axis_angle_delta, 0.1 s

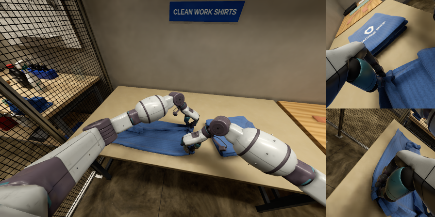R 526 -83 53, 0 -2 -100, -4 100 -2, 0, tips 16 47 153, 30 63 154, 4 65 155. L 717 -90 53, 0 -2 -100, -4 100 -2, 0, tips 20 -49 153, 30 -68 156, 5 -58 152. Base. Head 10 42. Camera 181 14 681, 73 13 -67, 17 -98 0

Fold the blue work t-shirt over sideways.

right position: 0.0 0.6 2.4; rotation: -0.98 -0.17 0.00 1.0; thumb: 0.9 3.4 -1.5; index: -0.1 -2.0 -0.9; middle: 0.3 -1.3 -0.6
left position: 0.0 0.6 2.4; rotation: -0.96 0.28 0.00 1.1; thumb: 0.5 -3.3 -1.5; index: -0.1 2.4 -1.1; middle: 0.1 0.6 -0.4
base: 0.0 0.0 0.0
